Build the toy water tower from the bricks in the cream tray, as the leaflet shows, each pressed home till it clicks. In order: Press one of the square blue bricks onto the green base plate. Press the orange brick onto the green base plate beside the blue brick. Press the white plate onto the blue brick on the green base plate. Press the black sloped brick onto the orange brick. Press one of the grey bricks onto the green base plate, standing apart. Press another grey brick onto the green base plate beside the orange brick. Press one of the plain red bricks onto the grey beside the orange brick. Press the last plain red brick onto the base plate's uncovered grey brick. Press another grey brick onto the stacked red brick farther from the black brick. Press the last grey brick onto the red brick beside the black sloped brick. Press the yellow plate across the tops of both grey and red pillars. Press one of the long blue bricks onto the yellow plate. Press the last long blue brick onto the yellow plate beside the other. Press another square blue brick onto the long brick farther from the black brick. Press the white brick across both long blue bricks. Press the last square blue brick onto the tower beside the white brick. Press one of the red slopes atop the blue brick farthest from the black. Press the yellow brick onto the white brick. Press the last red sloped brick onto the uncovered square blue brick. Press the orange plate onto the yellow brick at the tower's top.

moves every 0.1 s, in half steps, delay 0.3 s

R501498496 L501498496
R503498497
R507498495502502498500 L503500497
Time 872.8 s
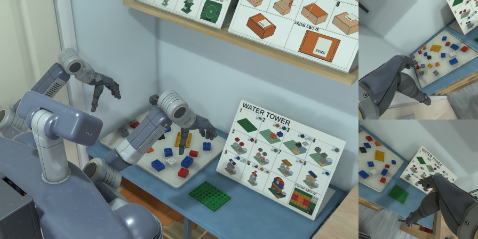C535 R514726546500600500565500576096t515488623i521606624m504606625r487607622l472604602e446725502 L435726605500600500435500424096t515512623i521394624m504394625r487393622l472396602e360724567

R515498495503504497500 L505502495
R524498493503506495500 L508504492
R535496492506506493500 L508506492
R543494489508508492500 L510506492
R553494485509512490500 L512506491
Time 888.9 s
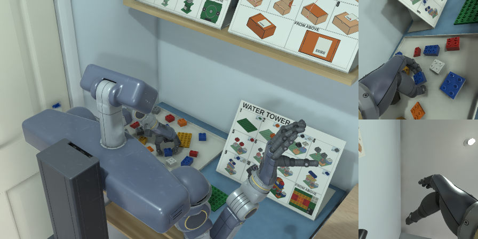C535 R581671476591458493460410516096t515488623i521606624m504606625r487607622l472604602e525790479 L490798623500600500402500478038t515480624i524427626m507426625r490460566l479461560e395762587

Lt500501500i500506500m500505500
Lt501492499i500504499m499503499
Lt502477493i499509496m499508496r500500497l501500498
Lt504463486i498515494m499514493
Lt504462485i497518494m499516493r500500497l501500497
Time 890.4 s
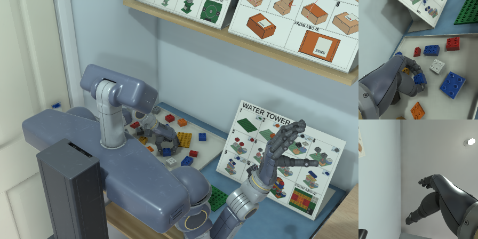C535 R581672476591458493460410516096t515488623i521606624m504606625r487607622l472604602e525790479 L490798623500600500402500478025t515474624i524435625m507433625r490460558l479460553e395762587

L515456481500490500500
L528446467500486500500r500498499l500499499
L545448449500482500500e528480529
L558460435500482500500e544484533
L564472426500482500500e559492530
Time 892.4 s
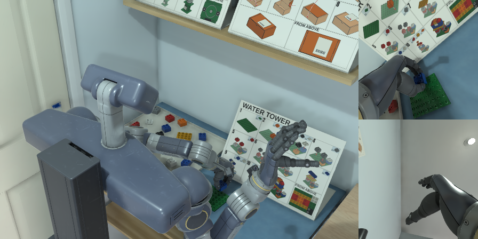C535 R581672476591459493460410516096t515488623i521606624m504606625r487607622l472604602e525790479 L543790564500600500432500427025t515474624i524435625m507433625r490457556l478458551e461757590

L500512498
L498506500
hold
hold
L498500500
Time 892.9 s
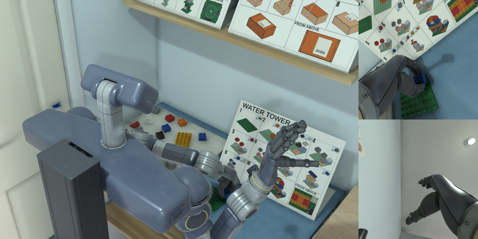C535 R581672476591459493460410516096t515488623i521606624m504606625r487607622l472604602e525790479 L546795561500600501436500423025t515474624i524435625m507433625r490457556l478458551e465759585

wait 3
L500498498500498500500t506463485
L502500498500496500500
L502500500500496500500
L498502500
L498504500
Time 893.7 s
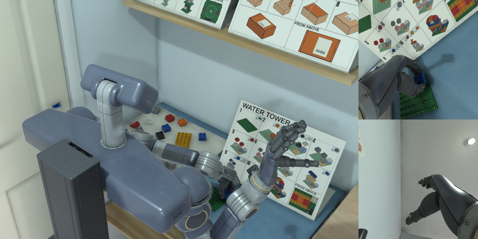C535 R581672476591459493460410516096t515488623i521606624m504606625r487607622l472604602e525790479 L546795561500600500437500422025t515474624i524435625m507433625r490457556l478458551e466759585

L498508500
L496506499
L496502501
L496500499
L497500497
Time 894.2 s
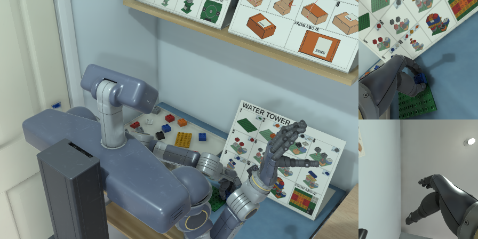C535 R581672476591459493460410516096t515488623i521606624m504606625r487607622l472604602e525790479 L546797561500600500438500422025t516475624i524435625m507433625r490457556l478458551e466759584

L499500496
L500500498
L502500500
L500502502
L498512502
L496520501
L496518501
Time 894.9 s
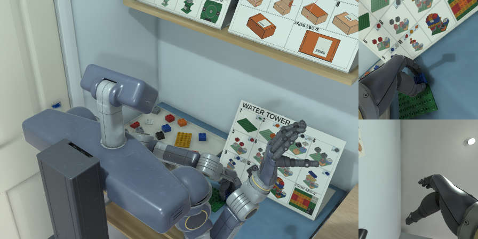C535 R581672476591459493460410516096t515488623i521606624m504606625r487607622l472604602e525790479 L546797561500600500438500422025t516475624i524435625m507434625r490457556l478458551e466759584

L496516499
hold
hold
L496518499
L496520499
Lt503463485m498517493
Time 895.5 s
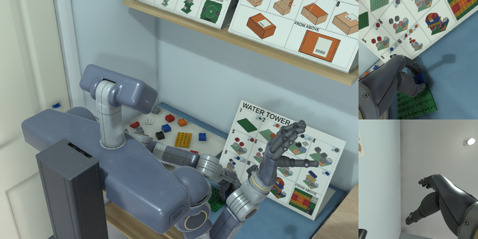C535 R581672476591458493460410516096t515488623i521606624m504606625r487607622l472604602e525790479 L547798561501600500438501422025t516475624i524435625m507434625r490457556l478458551e465760584

L496518501e500500502
L496508501e501496504
L496500501t503471490i498514495m499513495
L496498501t501490498i499505499m500505499
Lt500501500i500499500m500499500
Lt500502500i500498500m500498500
Lt500503500i500497500m500497500
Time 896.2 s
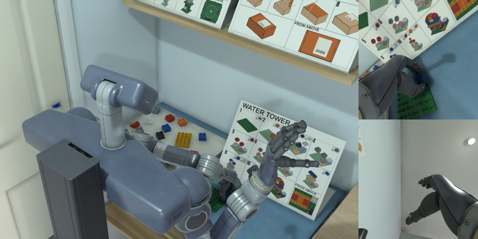C535 R581672476591459493460410516096t515488623i521606624m504606625r487607622l472604602e525790479 L547797561500600500438500422025t515475624i524435625m506434625r490457556l478458551e466759584

Lt500503500i500496500m500496500
Lt500504500i500495500m500495500r500502504l500502504
Lt500502500m500498500r500501504l500501503
Lt499500500m500499500r500502507l501502506
Lt500499500l501500503
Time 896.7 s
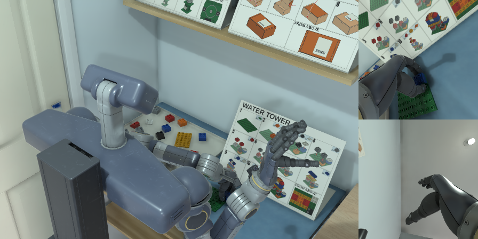C535 R581672476591459493460410516096t515488623i521606624m504606625r487607622l472604602e525790479 L546797561500600500438500422033t515479624i524431626m506430625r490457556l478458551e466759584

Li499500500r500501505l500500503
Lt500499500r500500502l500500502
Lr500500502
hold
L498492500l501500501
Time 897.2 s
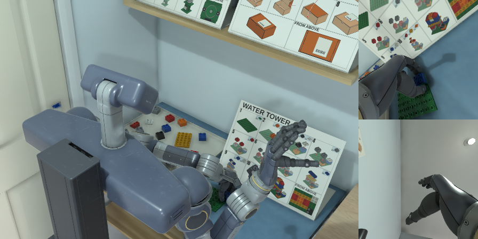C535 R581672476591459493460410516096t515488623i521606624m504606625r487607622l472604602e525790479 L546797561500600500438500422037t515480624i524427626m506427625r490460564l478460557e466759584

L498482500
L498472498
L497466497
L498472500
L498484502
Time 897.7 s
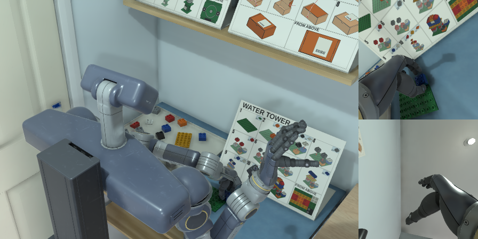C535 R581672476591459493460410516096t515488623i521606624m504606625r487607622l472604602e525790479 L546795561500600500438500422037t515479624i523427626m506427625r490460566l479460559e466759585

hold
L498496500
L498498500
hold
hold
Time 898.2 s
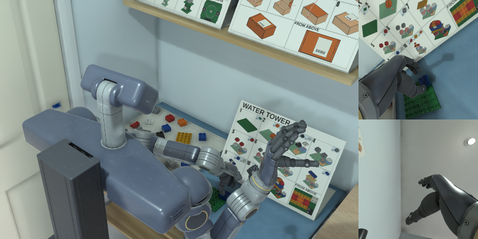C535 R581672476591459493460410516096t515488623i521606624m504606625r487607622l472604602e525790479 L546790561500600500438500422037t515479624i523427626m506427625r490460566l479460559e468757585

hold
hold
L498500502
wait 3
Lt504498500i501496500m500499500
Lt529484498i502477499m500487503r500501505l500501501
Lt548463485i503455491m500460501r498491535l499500516
Lt546445468i502446480m499443492r494449553l492480540
Lt518439457i501456475m498442479r492404529l482437537
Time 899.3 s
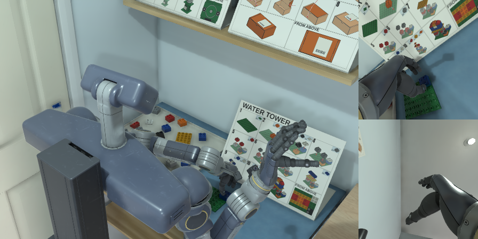C535 R581672476591459493460410516096t515488623i521606624m504606625r487607622l472604602e525790479 L546790561500600500438500422038t518478625i524424626m506426625r490460566l479461559e467757585

Lt492450462m498466482r495413499l481424511
Lt487473479i500490490m499485489r499452482l486444487
Lt492493496i499501501m500498498r501488491l496478487
Lt498508507i493522518m499520512r501506504
Lt494522513i490555529m499567515r502543516l502516510
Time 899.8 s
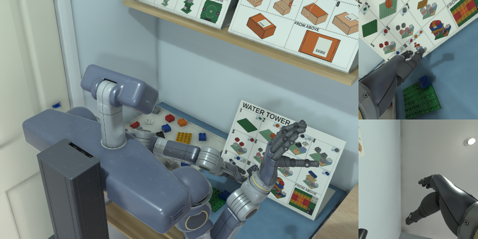C535 R581672476591459493460410516096t515488623i521606624m504606625r487607622l472604602e525790479 L546790561500600500438500422029t564401576i527360600m504354610r483367609l460394598e468757585

Lt483534512i493580521m501595482r505585497l512559509
Lt471542502i498568506m503574454r506583460l518575479
Lt472536494i500539497m502533457r505548451l515554459
Li501513497l509518464
Lt492509496i500505498m500502493
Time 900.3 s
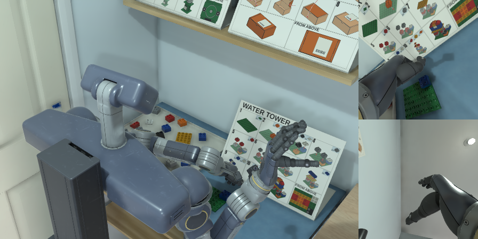C535 R581672476591459493460410516096t515488623i521606624m504606625r487607622l472604602e525790479 L546790561500600500438500422000t546425589i517427629m505441610r487433613l466425603e467757585

Lt497503498m500500495r500500494l501500495
L495492503t497502498i500501500
L494480509500498498500
L488472524502496498500
L477468546504494499500i500501500e480484526
